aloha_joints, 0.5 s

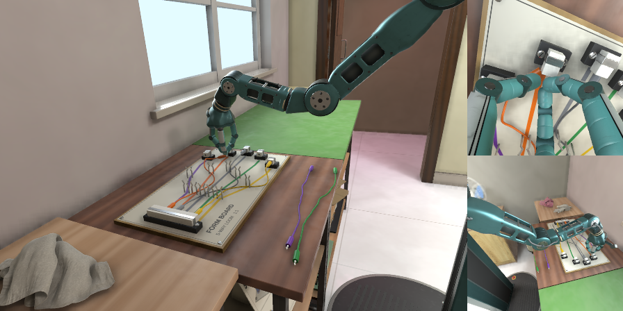R joints -16 38 68 -13 -69 -169, 628 118 45, -2 -9 -100, -100 -5 2, 4, tips 0 -15 151, 5 3 149, -9 5 152. Torso joints 627. Base. Camera 10 852 400, 58 -73 -37, -80 -60 -7
[-0.273, 0.670, 1.188, -0.219, -1.213, -2.941, 0.03, 0.000, -0.015, 0.151, 0.005, 0.003, 0.149, -0.009, 0.005, 0.152, 0.627, 0.000, 0.000, 0.000]

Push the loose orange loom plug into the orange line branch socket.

[-0.292, 0.680, 1.223, -0.228, -1.260, -2.933, 0.26, 0.000, -0.027, 0.153, 0.025, 0.014, 0.153, -0.023, 0.013, 0.153, 0.627, 0.000, 0.000, 0.001]
